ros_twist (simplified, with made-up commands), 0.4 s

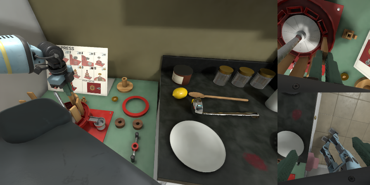R 349 -276 1261, 0 0 -100, -64 -76 -1, 110. L 335 586 974, -1 1 -100, 91 42 0, 8. Base. Head 33 43. Camera 123 45 1414, 61 40 -68, 54 -84 0

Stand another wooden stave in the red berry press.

right_twist: {linear: {x: 0.000, y: 0.000, z: 0.000}, angular: {x: 0.00, y: 0.00, z: 0.00}}
right_gripper: {position: 0.110}
left_twist: {linear: {x: 0.001, y: 0.000, z: -0.001}, angular: {x: 0.00, y: 0.00, z: 0.00}}
left_gripper: {position: 0.021}
cmd_vel: {linear: {x: 0.000, y: 0.000}, angular: {z: 0.000}}
head: {pan: 0.00, tilt: 0.00}
